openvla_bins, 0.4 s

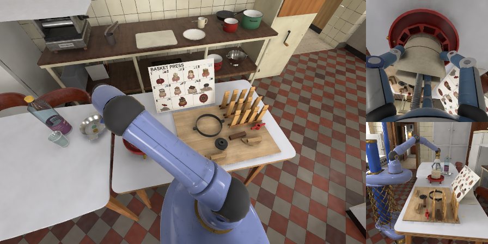R -266 21 820, 20 55 81, 10 -84 54, 71, tips 0 -58 147, 31 20 147, -29 19 146. Base. Head -13 54. Camera 831, 0 -58 -81

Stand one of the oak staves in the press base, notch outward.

123 115 109 128 128 128 182 128 122 128 143 134 128 113 136 128 128 128 128 128 128
